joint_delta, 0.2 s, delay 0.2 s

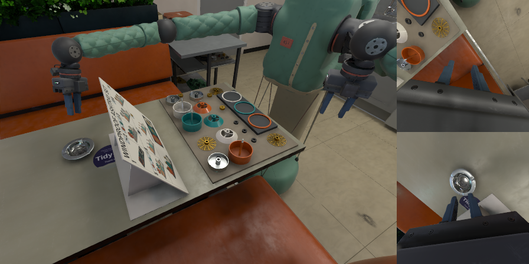R joints 84 33 -74 54 85 -74 -107, 1103 -320 904, 33 24 -91, -74 -53 -41, 25. L joints 64 69 -43 137 99 -111 90, 510 334 985, 0 0 -100, -42 91 0, 41. Torso joints 643. Base. Camera 1152 433 1351, -49 -55 -68, -75 66 1

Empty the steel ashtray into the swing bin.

R460483507462528562401500 L499501500501500501500500 T501 B500500500
